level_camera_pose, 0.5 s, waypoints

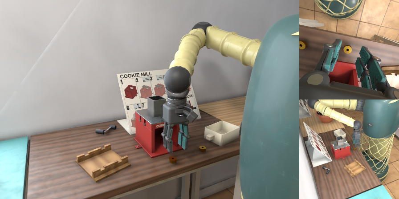R 89 383 691, 0 100 0, -93 0 -36, 46. Base. Camera 469, 0 30 95, 100 1 0
R522596423500600500407500464046 B500500500

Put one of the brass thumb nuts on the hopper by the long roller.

R522602423499600500409499459046
